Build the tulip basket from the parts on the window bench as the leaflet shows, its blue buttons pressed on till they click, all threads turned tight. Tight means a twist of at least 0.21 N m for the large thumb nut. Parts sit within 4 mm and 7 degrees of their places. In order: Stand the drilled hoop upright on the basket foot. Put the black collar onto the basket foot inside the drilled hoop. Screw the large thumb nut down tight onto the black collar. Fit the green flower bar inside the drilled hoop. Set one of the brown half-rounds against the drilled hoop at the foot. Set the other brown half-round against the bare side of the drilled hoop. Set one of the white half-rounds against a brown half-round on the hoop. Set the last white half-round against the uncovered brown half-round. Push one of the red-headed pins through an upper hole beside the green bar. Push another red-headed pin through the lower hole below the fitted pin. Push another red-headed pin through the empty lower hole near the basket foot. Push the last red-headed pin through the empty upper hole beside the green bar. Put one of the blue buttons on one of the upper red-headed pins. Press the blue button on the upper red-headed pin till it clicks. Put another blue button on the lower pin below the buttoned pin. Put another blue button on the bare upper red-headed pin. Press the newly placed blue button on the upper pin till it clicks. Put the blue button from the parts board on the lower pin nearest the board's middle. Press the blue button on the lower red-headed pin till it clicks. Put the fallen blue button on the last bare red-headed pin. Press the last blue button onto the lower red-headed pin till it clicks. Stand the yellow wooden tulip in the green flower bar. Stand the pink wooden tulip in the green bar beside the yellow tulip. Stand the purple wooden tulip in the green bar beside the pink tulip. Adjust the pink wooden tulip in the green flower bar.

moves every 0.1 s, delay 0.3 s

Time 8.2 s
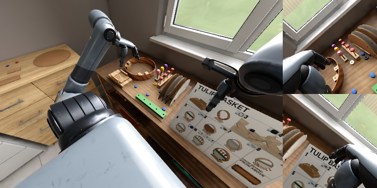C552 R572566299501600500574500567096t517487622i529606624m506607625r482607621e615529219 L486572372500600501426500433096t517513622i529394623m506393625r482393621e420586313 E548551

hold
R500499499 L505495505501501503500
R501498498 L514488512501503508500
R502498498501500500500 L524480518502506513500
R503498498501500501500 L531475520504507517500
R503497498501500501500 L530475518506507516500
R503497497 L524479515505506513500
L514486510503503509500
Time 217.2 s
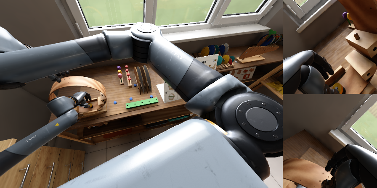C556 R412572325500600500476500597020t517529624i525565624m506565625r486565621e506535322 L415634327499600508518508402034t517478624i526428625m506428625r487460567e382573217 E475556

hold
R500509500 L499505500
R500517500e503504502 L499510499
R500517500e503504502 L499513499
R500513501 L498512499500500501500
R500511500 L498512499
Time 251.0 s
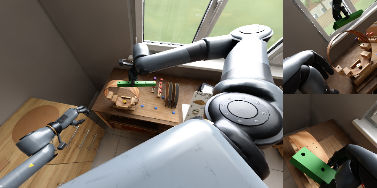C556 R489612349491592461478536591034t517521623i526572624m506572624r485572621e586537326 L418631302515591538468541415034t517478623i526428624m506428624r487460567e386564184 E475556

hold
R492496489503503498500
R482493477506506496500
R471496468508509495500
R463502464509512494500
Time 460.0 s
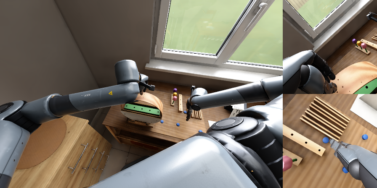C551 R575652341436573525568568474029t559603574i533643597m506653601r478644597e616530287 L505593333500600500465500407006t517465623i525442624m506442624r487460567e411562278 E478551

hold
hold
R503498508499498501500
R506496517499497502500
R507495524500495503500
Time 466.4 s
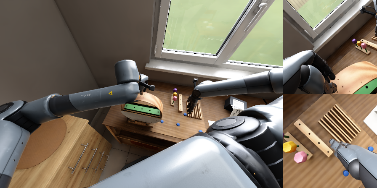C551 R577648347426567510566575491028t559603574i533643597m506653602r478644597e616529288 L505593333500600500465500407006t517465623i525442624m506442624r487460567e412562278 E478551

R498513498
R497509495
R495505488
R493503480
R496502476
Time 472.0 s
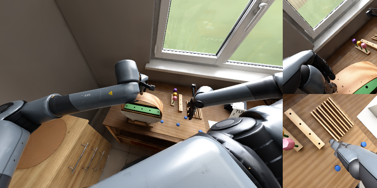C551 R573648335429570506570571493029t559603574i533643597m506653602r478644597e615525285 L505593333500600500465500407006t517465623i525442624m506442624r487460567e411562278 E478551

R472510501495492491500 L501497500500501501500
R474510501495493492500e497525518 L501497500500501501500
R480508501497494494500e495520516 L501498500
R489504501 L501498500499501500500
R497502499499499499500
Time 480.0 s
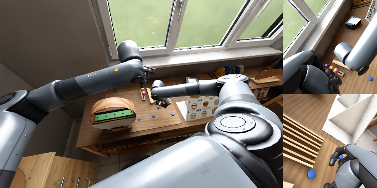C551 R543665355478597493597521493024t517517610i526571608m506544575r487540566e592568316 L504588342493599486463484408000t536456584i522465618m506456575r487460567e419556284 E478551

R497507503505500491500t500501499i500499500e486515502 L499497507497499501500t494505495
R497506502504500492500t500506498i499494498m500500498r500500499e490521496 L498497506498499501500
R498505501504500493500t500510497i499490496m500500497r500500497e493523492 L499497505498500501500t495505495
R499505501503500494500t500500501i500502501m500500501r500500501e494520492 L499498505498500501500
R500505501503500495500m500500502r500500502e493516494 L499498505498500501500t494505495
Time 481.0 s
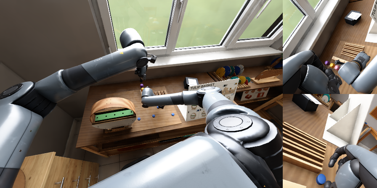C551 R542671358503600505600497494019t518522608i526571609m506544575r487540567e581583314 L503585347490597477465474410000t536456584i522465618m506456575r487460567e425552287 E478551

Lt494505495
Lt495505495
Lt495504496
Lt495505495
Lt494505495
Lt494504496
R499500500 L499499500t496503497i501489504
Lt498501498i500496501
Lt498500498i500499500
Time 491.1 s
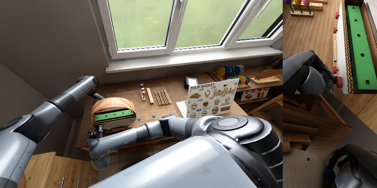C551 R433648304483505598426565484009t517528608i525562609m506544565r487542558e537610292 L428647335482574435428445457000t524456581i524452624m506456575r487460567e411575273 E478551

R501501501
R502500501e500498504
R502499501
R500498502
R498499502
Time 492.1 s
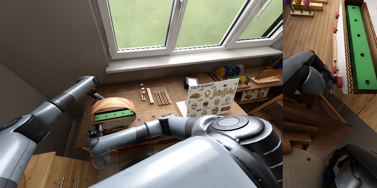C551 R433649306483505598426565484009t517528608i525562609m506544565r487542558e537609293 L428647335482574435428445457000t524456581i524452624m506456575r487460567e411574273 E478551

Ri500497499
Rt500501500i500499500
Rt500499500i500501500
Rt500498500
Rt500497500i500502499
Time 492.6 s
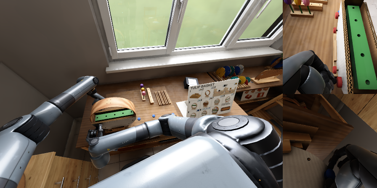C551 R433649306483505598426565484009t517528608i525563610m506544565r487542558e537609293 L428647335482574435428445457000t524456581i524452624m506456575r487460567e411574273 E478551

Rt500497500i500502499
Rt500494500i501508499m500500503r500499502
Rt501496500m500500506r500499505
Rt500499500i500504500m500499507r500499505
Rm500500506r500499505
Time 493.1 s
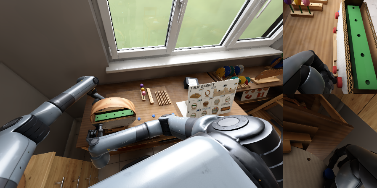C551 R433649306483505598426565484016t517523608i526567609m506544565r487542559e537609293 L428647335482574435428445457000t524456581i524452624m506456575r487460567e411574273 E478551

R501500498t500501500m500500504
R502500493r500500502
R504498490r500500501
R507493493m500500501r500500501
R510489498
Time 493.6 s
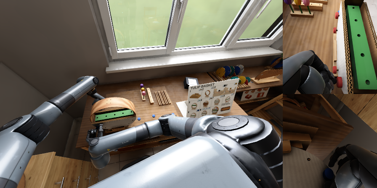C551 R433649304483505598426565484019t517522608i526571609m506544574r487540566e537610293 L428647335482574435428445457000t524456581i524452624m506456575r487460567e411574273 E478551

R510489503e509497508
R507492505e506496508
R503496506 L500501497
R500498506 L500502495
R499500508 L500502493
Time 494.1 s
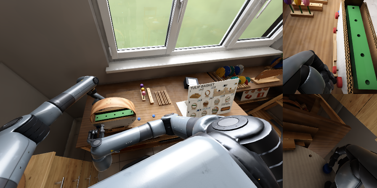C551 R437644304483506598426565483019t517522608i526571609m506544575r487540566e541609295 L428647335482574435428445457000t524456581i524452624m506456575r487460567e410575273 E478551

R499500510i500502502 L501502491
R499500513 L501503489
R499499515 L501505488
R499499517i500505505 L501505487i500502499
R499499518i500506507 L501506487
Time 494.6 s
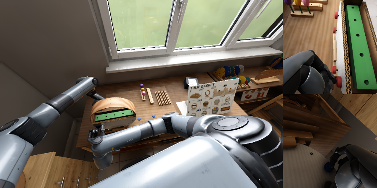C551 R437644304482507598426565481017t517522608i526568605m506544575r487540566e542609295 L428647334482575436429445456000t524456581i524451624m506456575r487460567e408575270 E478551

L501506487
Ri500507509
Ri500508509 L501506487
Ri500509510
Ri501510510
R500499520i501511510 L501506486
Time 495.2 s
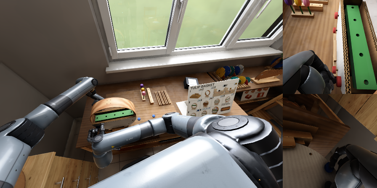C551 R436644304481509598427565480017t517522608i526568605m506544575r487540566e542609295 L428647333482575437429446455000t524456581i524451624m506456575r487460567e407575270 E478551

R500499522 L501507485i500503499
R500499523i501512509 L501507484
R500499524 L502507483
Ri501513509 Li500504498
Li500505498
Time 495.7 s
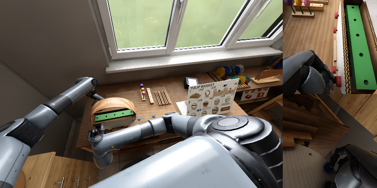C551 R436644304480509598427565479017t517522608i526568606m506544575r487540566e542609296 L428647333482576437429446455000t524456581i524451624m506456575r487460567e407575269 E478551

Ri501514509
Li500505498
Ri501514509
Ri501515509 Li500506498
Le499513491
R499499523 L502508484e502517491
R500499518i501515509e497497505 L502507489i499508497e504511497
R501499511e498499502 L501505494i499508496e506504503
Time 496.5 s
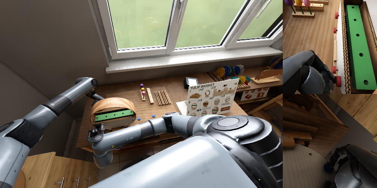C551 R436644304480510598427565479018t517522608i526569606m506544575r487540566e542609296 L428647333482576437430446454000t524456581i524450625m506456575r487460567e407576269 E478551

R502500505i501515508e498501499 L500503499
R502500500e498501497 L499500504i499507496
R502501494i501509504e498502495 L496500514499501500500i500503499
R503502488i500504501e499503493 L491498526502500500500
R505505487501498499500i499493497e502503496 L481489529507499500500i500497502
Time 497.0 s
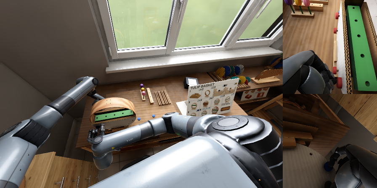C551 R437643303482507598426565481022t517522608i527577612m506544575r487540566e541609295 L428647335482574436429445456000t524456581i523456622m506456575r487460567e411577272 E478551

R507508489501496498500i499489495e506501500 L470478527512497500500i500496502
R509512492503495497500i499490496e508500502 L462473527514496500500
R509515495505495497500e509499503 L460475528514496500500
R509513499505496498500i500498499 L467480524512497501500e519476517
R510509502505498499500 L478484518510497501500e505483509
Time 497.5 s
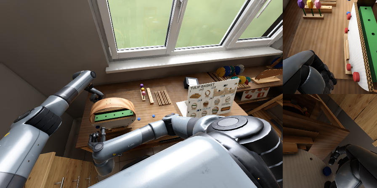C551 R440646298479505598428567481021t517522608i526575611m506544575r487540566e543610294 L418641348484581444430451448000t524456581i523453624m506456575r487460567e418569279 E478551

R506504501504499499500 L488490511506498501500
R501501499 L494496503
hold
L500500500
hold
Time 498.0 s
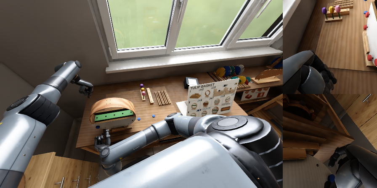C551 R444651297474498597431571483019t517522608i526571609m506544575r487540566e545610295 L405633358487590458433461437000t524456581i524452624m506456575r487460567e422561284 E478551

B498500494
B494500482
B488500467
R502499499 L503499499 B484501453
B480501442
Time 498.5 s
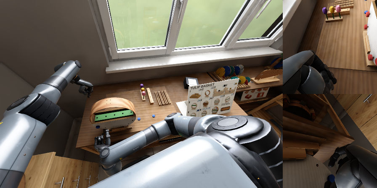C551 R444651297474498597432571483019t517522608i526571609m506544575r487540566e547610293 L406633358487590458433461437000t524456581i524452624m506456575r487460567e423561284 E478551

R503499500 Le497501498 B478501434
L501499500 B475502430
B474502426
B474502426
B475502429
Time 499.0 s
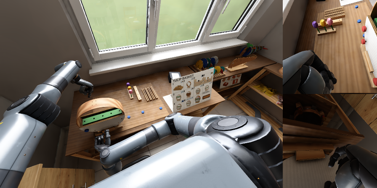C551 R444651297474498597431571483019t517522608i526571609m506544575r487540566e549610292 L406633358486590458433461437000t524456581i524452624m506456575r487460567e424561285 E478551

B477502434
B479501442
B483501453
B487501464
L498501500 B492501477
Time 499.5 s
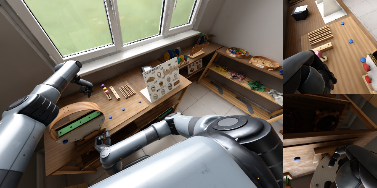C551 R444651297474498597431571483019t517522608i526571609m506544575r487540566e548610293 L406632358486590458433460437000t524456581i524452624m506456575r487460567e423561285 E478551

L497501501e505499501 B496500491
R498501500 L497501501e501500499 B499500503
Le498500498 B500500513
B501500523
L499499498 B500500533
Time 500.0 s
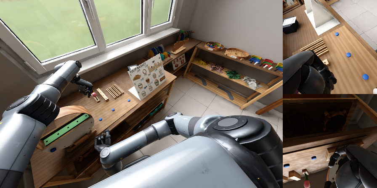C551 R444651297474498597431571483019t517522608i526571609m506544575r487540566e545610295 L405632358486590458433460437000t524456581i524452624m506456575r487460567e422561284 E478551

B500500541
R499500499 L499500499 B500500549
L499500499 B500500556
B500500563
L499500499 B500500569
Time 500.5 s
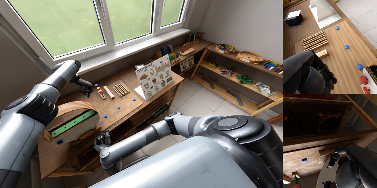C551 R444650297474498597431571483019t517522608i526571609m506544575r487540566e544610296 L405632358486590458433460437000t524456581i524452624m506456575r487460567e420561282 E478551

R500499499500499500500 B500500573
B500500577
R500500499 Le495501496 B500500580
Le495501496 B500500582
Le497501497 B500500582
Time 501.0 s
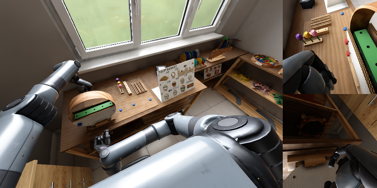C551 R444650297473498596432571483019t517522608i526571609m506544575r487540566e544610296 L405632358487590458433461437000t524456581i524452624m506456575r487460567e418561280 E478551

L500499499e500501498 B500500581
B500501579
B500501575
B500501571
B500501565
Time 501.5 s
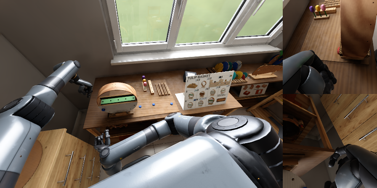C551 R444651297473498596432571483019t517522608i526571609m506544575r487540566e544610296 L405632358487590458433461437000t524456581i524452624m506456575r487460567e417562279 E478551

B500501558
L501500501 B499501551
B499501543
L502499501 B500501535
R501499501 B500501526
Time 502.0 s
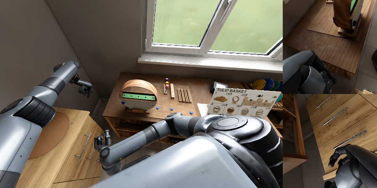C551 R444651297473498596432571483019t517522608i526571609m506544575r487540566e545610295 L405633358487590458433461437000t524456581i524452624m506456575r487460567e419562281 E478551

L501500501 B500501516
R501500501500501500500 L502500501 B500501506
hold
hold
hold
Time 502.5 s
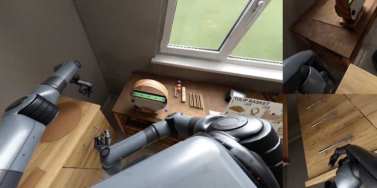C551 R444651297473498596432571483019t517522608i526571609m506544575r487540566e546610295 L405633358487590458433461437000t524456581i524452624m506456575r487460567e422561284 E478551

R500500500
hold
hold
R514506503497498498500 B500500500
R529512506494496496500e529492514
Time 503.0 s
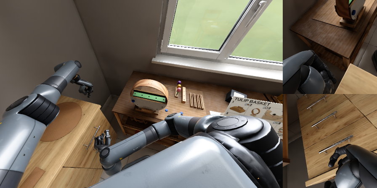C551 R444651297474498597432571483019t517522608i526571609m506544575r487540566e546610295 L406633358487590458433461437000t524456581i524452624m506456575r487460567e422561284 E478551

R543515508493494495500e541486519
R553515509494493496500e550480520
R559514509495492496500e555474518
R561512509496492496500e555468515
R562510510496492497500e553462512
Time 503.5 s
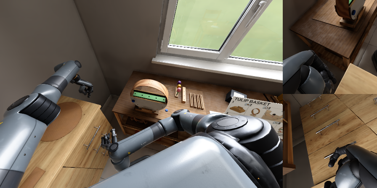C551 R458656300467508594437573473019t517522608i526571609m506544575r487540566e563605302 L406633358487590458433461437000t524456581i524452624m506456575r487460567e423561284 E478551

R562509510495492497500e551457509
R562508511494491496500e547452505
R562507512493491495500e544448500
R562505513492491495500e538445495
R562505513491491494500
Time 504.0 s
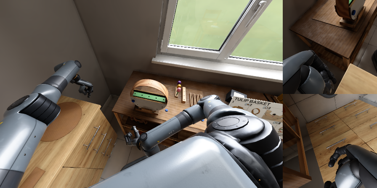C551 R491662304454519586448573456019t517522608i526571609m506544575r487540566e592582308 L405632358487590458433461437000t524456581i524452624m506456575r487460567e422561284 E478551

R562504513490491493500
R562504514489490493500
R562503515488490492500
R561502515487491492500
R560501516486491491500
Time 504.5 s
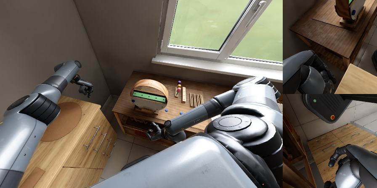C551 R524666310442539572466568436019t517522608i526571609m506544575r487540566e609554303 L405633358487590458433461437000t524456581i524452624m506456575r487460567e422561284 E478551

R561501516485491490500
R561500517485492489500
R561500516485492488500
R560500516484492487500
R560500517484493487500
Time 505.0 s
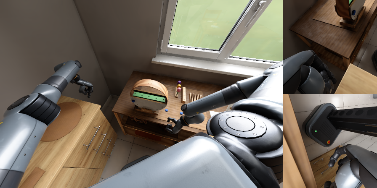C551 R558667317440564548488552415019t517522608i526571609m506544575r487540566e611536300 L406633358487590458433461437000t524456581i524452624m506456575r487460567e423561284 E478551

R559499517484494486500
R558499516484495485500
R558498516485496485500
R558499515486496484500e483517522
R556500514487497484500e481521523
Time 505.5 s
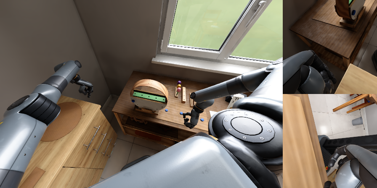C551 R591667323454587518509524403019t517522608i526571609m506544575r487540566e608538304 L405633358487590458433461437000t524456581i524452624m506456575r487460567e422561284 E478551

R552502513489499484500e484527517
R540509508492500487500e488532511
R526516504495500491500e489532508
R512513502498500495500
hold
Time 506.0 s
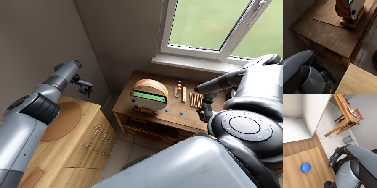C551 R623667329480598493515496401019t517522608i526571609m506544575r487540566e601550312 L405632358487590458433461437000t524456581i524452624m506456575r487460567e423561284 E478551

hold
hold
hold
hold
hold
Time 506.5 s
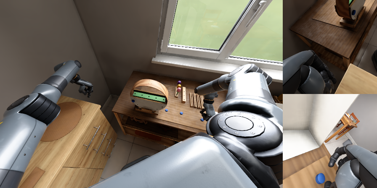C551 R628671329486599490515492401019t517522608i526571609m506544575r487540566e599555314 L405632358487590458433461437000t524456581i524452624m506456575r487460567e423561284 E478551

R500509498
R500518496
R500519496
R500515498
R499512499
R498510499
